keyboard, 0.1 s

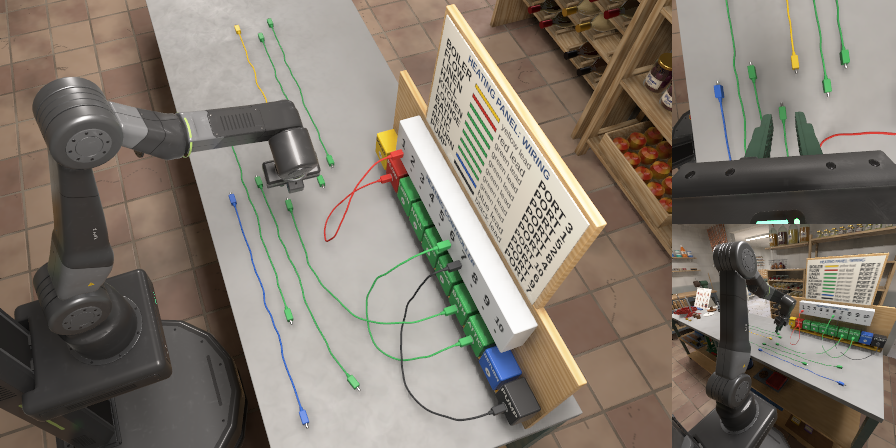R -104 1049 755, -12 91 40, 96 0 28, 26. Base. Camera 1178, 0 85 52, 100 0 0

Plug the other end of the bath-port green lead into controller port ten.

> a2 f17 w3 q1
